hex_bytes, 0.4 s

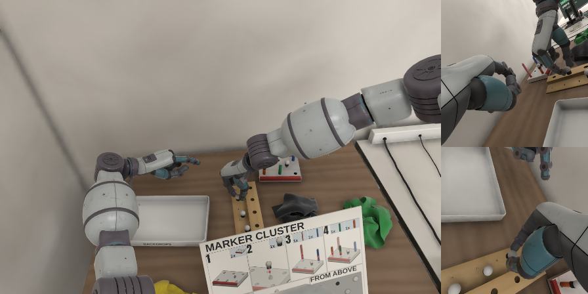R 5 860 713, 11 99 -8, -74 14 65, 4, tips 21 41 153, 24 74 154, 9 55 80. L -200 810 771, 42 87 26, -74 49 -46, 0, tips 44 -96 117, 40 -136 150, 8 -50 80. Base. Camera 931, -4 66 75, 100 6 0

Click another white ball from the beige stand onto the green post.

5EE7206F481C80284DFFF800800800800800800800800800800800800800800800FFF800800800800800800800800800800800800
